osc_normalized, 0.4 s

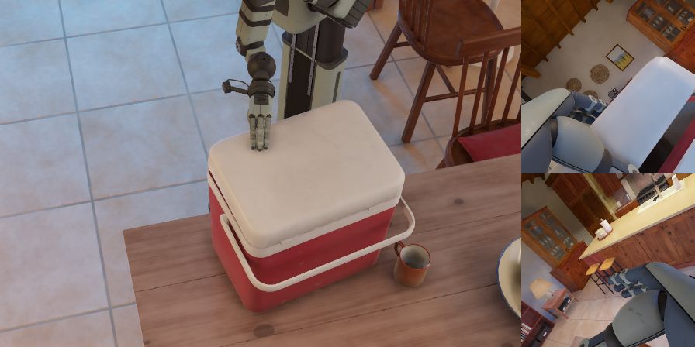R 435 -1 764, 41 91 -10, 89 -42 -16, 81, tips 13 -10 103, 18 89 104, 3 90 105, -11 90 102. L 501 305 361, 51 44 -74, -52 -53 -67, 81, tips 14 10 103, 18 -88 105, 3 -90 105, -10 -90 102. Camera 1388 1082 1727, -48 -40 -78, -68 73 4

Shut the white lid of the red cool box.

[-0.007, 0.000, 0.002, 0.000, 0.000, 0.001, -1.00, 0.000, 0.000, 0.000, 0.000, 0.000, 0.000, 0.000, 0.000, 0.000, 0.000, 0.000, 0.000, -0.023, -0.077, -0.016, -0.121, 0.006, -0.087, -1.00, -0.009, 0.002, -0.004, -0.005, -0.008, -0.005, -0.009, -0.011, -0.007, 0.000, 0.000, 0.000]
